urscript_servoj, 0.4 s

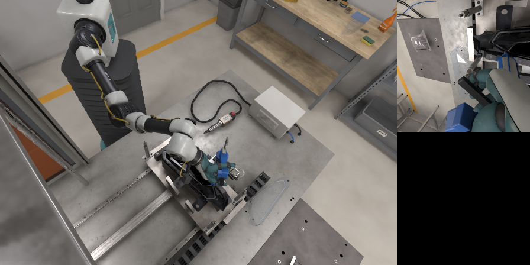R joints 50 52 62 47 -69 153, 595 -687 449, 100 -5 -6, -7 -19 -98, 70, tips 0 15 125, 25 111 122, 5 89 119, -14 73 123, -27 85 110. Torso joints 465. Base. Camera 394 -947 1182, 11 50 -86, 99 -2 11
servoj([0.8712, 0.9120, 1.0744, 0.8154, -1.2113, 2.6621])
rq_move(69)
set_thumb([0.000, 0.015, 0.125])
set_index([0.025, 0.111, 0.122])
set_middle([0.005, 0.089, 0.119])
set_ring([-0.014, 0.073, 0.123])
set_little([-0.027, 0.085, 0.110])
set_torso([0.465])
set_base([0.000, 0.000, 0.0000])

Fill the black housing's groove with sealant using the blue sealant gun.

servoj([0.8474, 0.9384, 1.1063, 0.8887, -1.2393, 2.6631])
rq_move(109)
set_thumb([0.000, 0.030, 0.124])
set_middle([0.005, 0.089, 0.120])
set_ring([-0.014, 0.060, 0.121])
set_little([-0.023, 0.076, 0.111])
set_base([0.000, 0.000, 0.0004])
